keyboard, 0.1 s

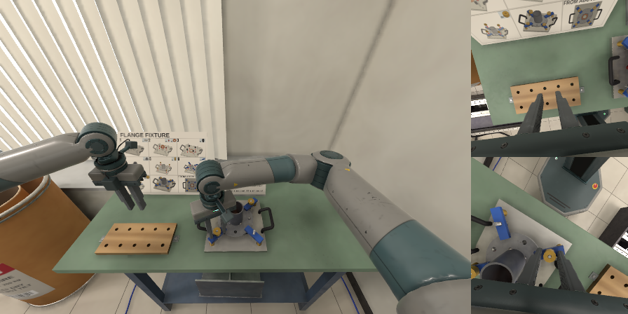R -64 536 297, 0 100 0, -91 1 -40, 36. L -340 451 342, 0 100 0, 100 0 0, 29. Base. Head 0 35. Camera 747, 0 58 81, 100 0 0

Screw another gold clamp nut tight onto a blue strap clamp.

R> q12
